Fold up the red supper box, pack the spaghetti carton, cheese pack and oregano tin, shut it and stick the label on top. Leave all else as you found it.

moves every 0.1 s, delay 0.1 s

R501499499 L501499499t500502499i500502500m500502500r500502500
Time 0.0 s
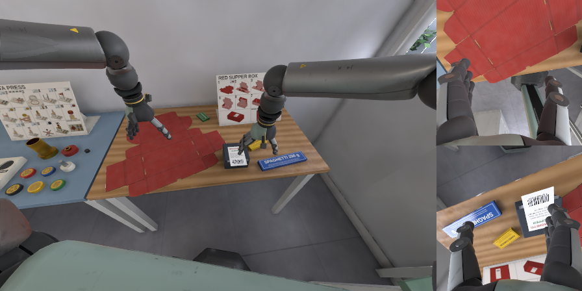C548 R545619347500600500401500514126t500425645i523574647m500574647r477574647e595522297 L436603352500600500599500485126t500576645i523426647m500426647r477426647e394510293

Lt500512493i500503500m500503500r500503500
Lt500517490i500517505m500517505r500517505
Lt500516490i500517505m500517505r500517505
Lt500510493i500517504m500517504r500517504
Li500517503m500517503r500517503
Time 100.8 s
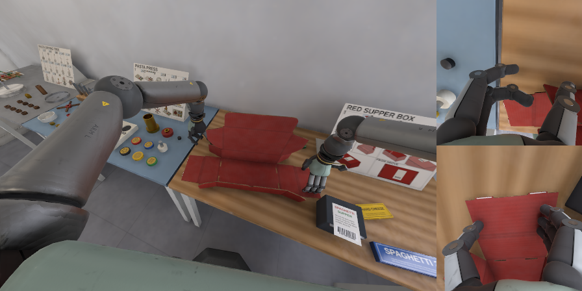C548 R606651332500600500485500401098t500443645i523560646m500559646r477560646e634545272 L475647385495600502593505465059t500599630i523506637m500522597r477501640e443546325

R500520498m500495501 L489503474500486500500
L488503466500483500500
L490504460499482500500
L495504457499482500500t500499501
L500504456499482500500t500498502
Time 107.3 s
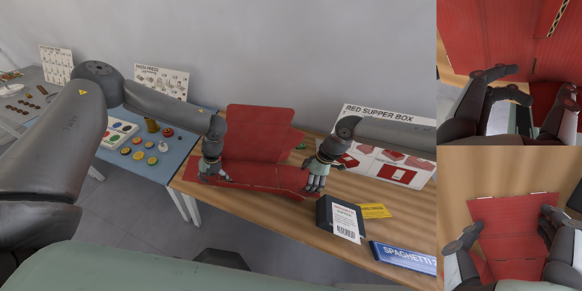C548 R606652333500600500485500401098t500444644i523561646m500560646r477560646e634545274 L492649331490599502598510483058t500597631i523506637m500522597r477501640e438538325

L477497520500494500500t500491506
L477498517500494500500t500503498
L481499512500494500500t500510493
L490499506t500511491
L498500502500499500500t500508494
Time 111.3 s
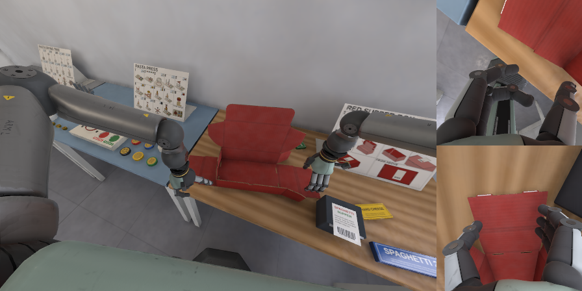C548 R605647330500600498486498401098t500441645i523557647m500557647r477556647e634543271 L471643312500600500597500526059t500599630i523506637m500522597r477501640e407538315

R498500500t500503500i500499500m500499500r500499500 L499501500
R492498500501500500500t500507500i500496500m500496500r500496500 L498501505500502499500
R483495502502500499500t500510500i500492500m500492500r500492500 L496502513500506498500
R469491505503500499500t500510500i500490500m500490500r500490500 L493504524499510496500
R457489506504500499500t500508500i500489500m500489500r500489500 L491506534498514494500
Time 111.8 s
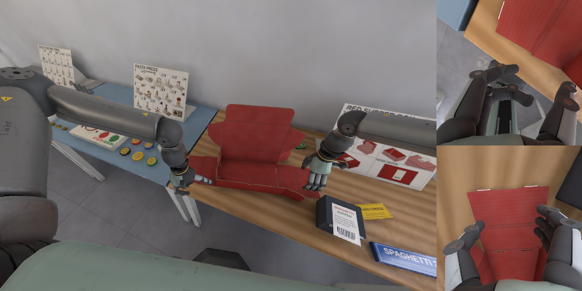C548 R602646331500600499487499401089t500447645i523553647m500553647r477553647e633543272 L470644315501600500598499521059t500599630i523506637m500522597r477501640e405538314

R449489508505499499500i500489500m500489500r500489500 L489507540498517493500
R448492508506499499500t500505500i500489500m500488500r500489500e480495523 L489507542498517493500
R447495508506500500500t500506500i500490500m500490500r500495500e475495526 L489506542498517493500
R448499509506500500500t500507500i500495500m500495500r500495500 L490506540499517493500
R452504508506500500500t500508500i500496500m500497500r500496500 L489505532499516494500e504500503
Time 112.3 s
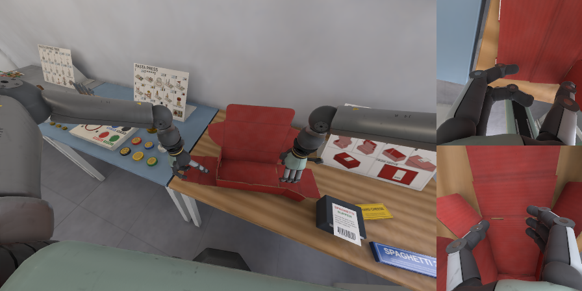C548 R575641335502600509487509401063t500455645i523537647m500536647r477537647e624540283 L466648337513599493599487492059t500599630i523506637m500522597r477501640e399541311

R457508507505500500500t500505500m500498500r500496500 L487503521498515494500
R468514504504500500500t500505500 L485499504497512494500
R478519502t500502500i500498500 L484498490497509495500
R490520501501500500500t500506499i500496499m500496499r500496499 L486500486497506497500
R498518500t500502500i500500499m500499500r500499500 L491504488498504498500
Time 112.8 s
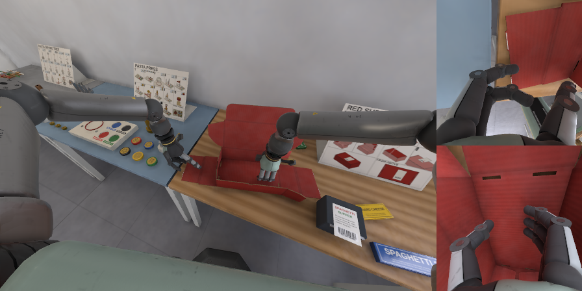C548 R555648339502599516487517402053t500463645i523533647m500533647r477534647e611544294 L458649344521597485592475469059t500599630i523506637m500522597r477501640e397541309

R501515499i500501500 L497506493499502499500
R502515500i500503501m500503501r500503501 L500507497
R502516500i500504502r500504502 L501505501
Ri500505502m500505502r500505502 L501502502
Ri500506503m500506503r500506503
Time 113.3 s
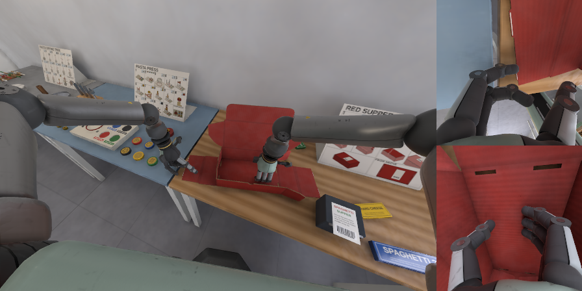C548 R554651340502599515488516402047t500465645i523529645m500530645r477529645e610547296 L456652342523596482590472466059t500599630i523506637m500522597r477501640e396543310

Ri500507503r500507503
Ri500507503m500507503r500507503
Ri500508503m500507503r500508503
Ri500508503m500508503r500508503
Ri500508503m500508503r500509503 L500498500
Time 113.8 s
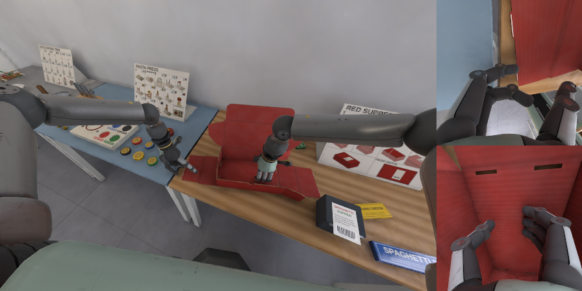C548 R554651340502599515488515402048t500465645i523531646m500531646r477531646e610547296 L456652342523596482590472466059t500599630i523506637m500522597r477501640e396543310

Ri500509503m500508503
Rm500508503r500509503
Rm500508503
Ri500509502m500508502
R501516497m500509502r500509502
R501515497i500509502
Rr500510502
R501514497i500509502
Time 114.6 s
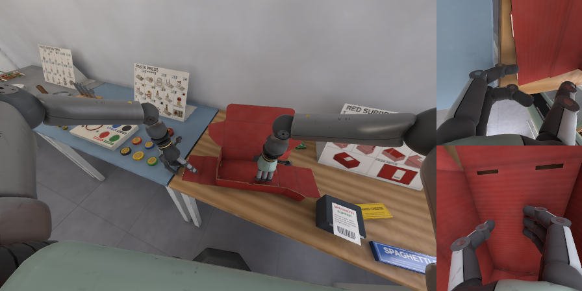C548 R554650340502599515488515402050t500465645i523532646m500532646r477532646e610547296 L456652342523596482590472466059t500599630i523506637m500522597r477501640e396543309

Ri500509502
Rm500509502
Ri500510502
hold
Rr500510502
Lt500494505i500497503
Rm500509502 Lt500499500i500496503
Li500496503
Lt500502498
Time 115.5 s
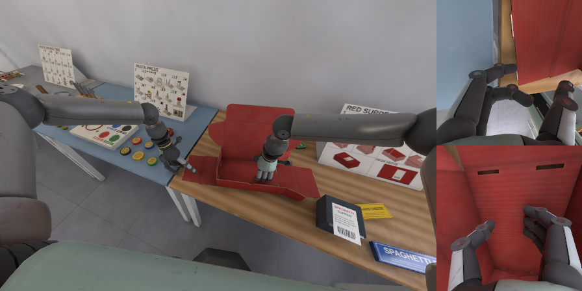C548 R554650340502599515488515402050t500465645i523533647m500533647r477533646e610547296 L456651342523596482590472466057t500596632i523503639m500522597r477501640e395543309

Lt500502499
hold
Ri500510502r500510502
Lt500499500
Lt500499500
Lt500501500
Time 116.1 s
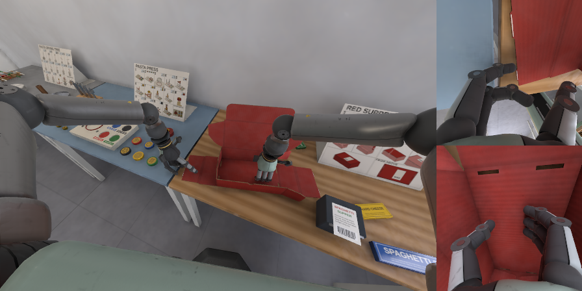C548 R554650341502599515488515402050t500465645i523533647m500533647r477533646e610547296 L456651342523596482590472466059t500598631i523502640m500522597r477501640e395543309

hold
Rr500511502
Rm500509502
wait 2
Ri500510502 L500501500
hold
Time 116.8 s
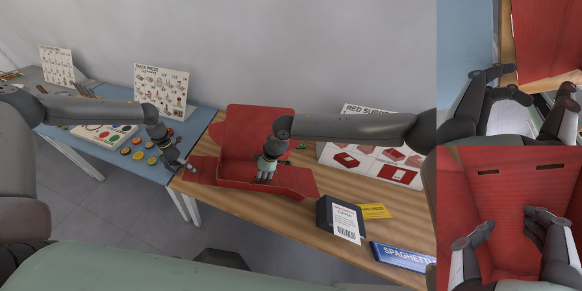C548 R554650341502599515488515402051t500465645i523533647m500533647r477533647e610547296 L456651342523596482590472466059t500599630i523502640m500522597r477501640e395543309

hold
Rm500509502
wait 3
Ri500510501 L501501500
L501502500
L501503500
L501504501
L500505501
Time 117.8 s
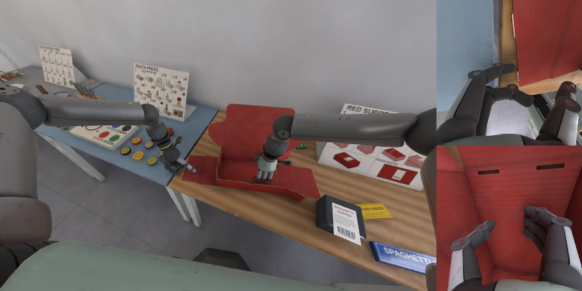C548 R554650341502599515488515402051t500465645i523533647m500533647r477533647e610547296 L456653342523596482590472466059t500599630i523502640m500522597r477501640e396544309

L500505501
L501504501
L501499500i500498501
Li500496503
Rr500510502
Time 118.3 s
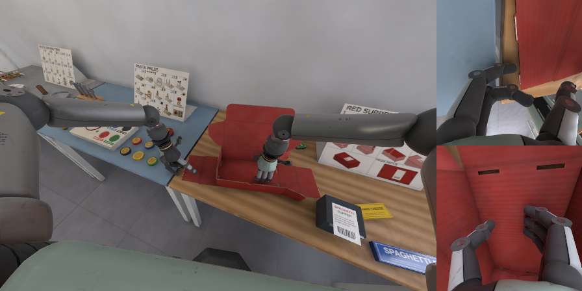C548 R554650341502599515488515402051t500465645i523533647m500533647r477533647e610547296 L456654343523596482590472466059t500599630i523502640m500522597r477501640e396545310

Li500498501
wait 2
L501501500500501500500i500498500
L502501500
L504501501
Rm500508502 L506500501i500499502
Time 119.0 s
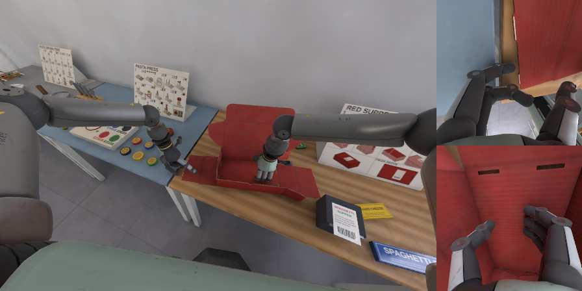C548 R554650341502599515488515402051t500465645i523533647m500533647r477533647e610547296 L456654343523596482590472465059t500599630i523501640m500522597r477501640e396544310

L507500500
L508500499i500499503
L506500498501500500500
L505499498502501499500
Ri500509502 L504498498505501497500i500502500
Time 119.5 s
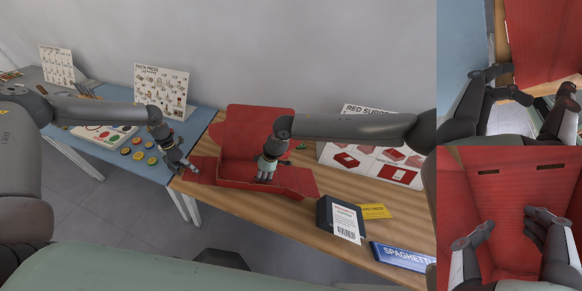C548 R554650341502599515488515402051t500465645i523533647m500533647r477533647e610547296 L459654343523596483590473465059t500599630i523499642m500522597r477501640e397544311

L504497498508500495500i500504498
L503496498512500493500i500508495
L503494498515500491500
L504492497516498490500i500511493
Rm500507501 L505492497516496491500i500513492
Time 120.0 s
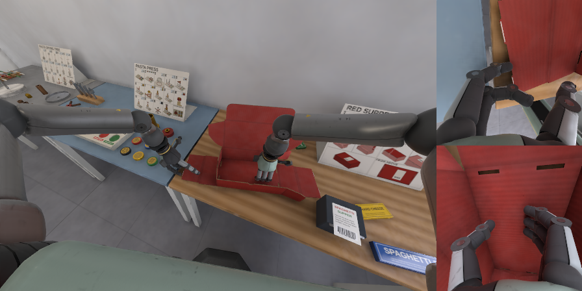C548 R554650341502599515488515402051t500465645i523533647m500533647r477533647e610547296 L459652342532595500587471460059t500599630i523497643m500522597r477501640e386546301

Ri500509501 L507493497516494492500i500514492
L508493497514493493500i500514492
L508494497510494494500i500513492
L507496497507495496500i500512492
Rr500510502 Li500511494
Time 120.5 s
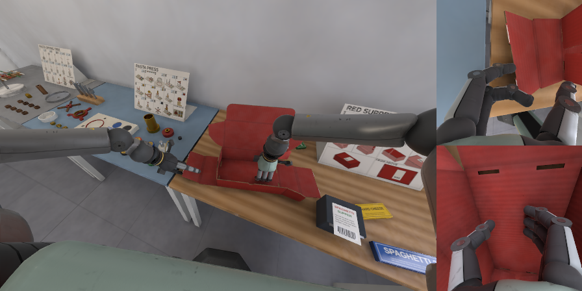C548 R555650341502599515488515402051t500465645i523533646m500533646r477533646e610547296 L461648342542586529588470463059t500599630i523502639m500522597r477501640e374551287

Li500508497
Li500504500
Ri500508502 Li500501502
L504500498i500498503
Rm500507502 Li500497503
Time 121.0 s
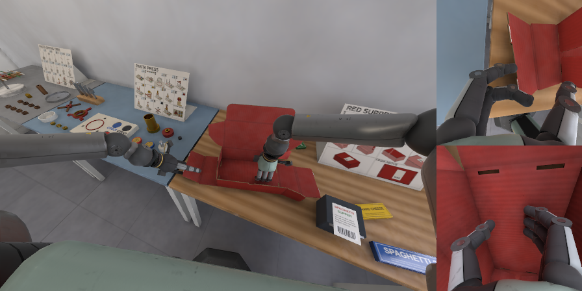C548 R555650341502599515488515402051t500465645i523533646m500533646r477533646e610547296 L461648342542585533588469465059t500599630i523503640m500522597r477501640e373552286

Li500498501
L504500500500500500500i500501498
L503500500i500504496
Li500508495
L503499500500498500500i500512493
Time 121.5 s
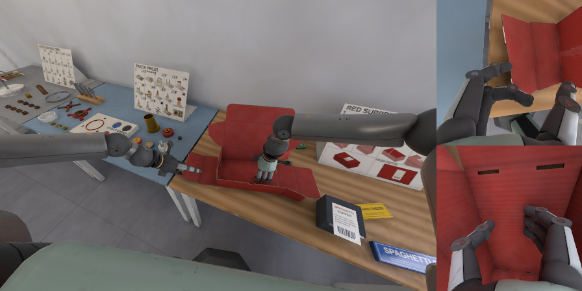C548 R554650341502599515488515402051t500465645i523533646m500533646r477533646e610547296 L462648341542585533589469465059t500599630i523495643m500522597r477501640e373552286

L505499499501495500500i500514492
L507499498502491500500i500514492
L509500496502486499500
L510500496501483499500i500512494
L510499497500483500500i500510496
